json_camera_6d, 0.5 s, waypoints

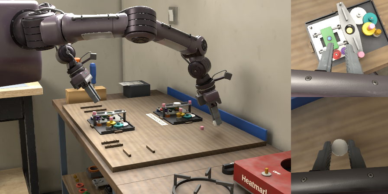R 262 83 1421, 34 90 27, 13 24 -96, 28. L -194 7 1530, 54 82 18, -5 24 -97, 20. Base. Camera 487, -1 -97 -24
{"right": {"position": [0.262, 0.083, 1.421], "rotation": [0.930, -0.366, 0.038, 0.133, 0.236, -0.963], "gripper": 0.028}, "left": {"position": [-0.194, 0.007, 1.530], "rotation": [0.837, -0.520, -0.170, -0.046, 0.243, -0.969], "gripper": 0.020}, "base": [0.000, 0.000, 0.000]}

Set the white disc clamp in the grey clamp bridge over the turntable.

{"right": {"position": [0.124, 0.058, 1.450], "rotation": [0.932, -0.361, 0.041, 0.133, 0.235, -0.963], "gripper": 0.000}, "left": {"position": [-0.182, -0.030, 1.668], "rotation": [0.882, -0.447, 0.147, 0.272, 0.229, -0.935], "gripper": 0.030}, "base": [0.000, 0.000, 0.000]}
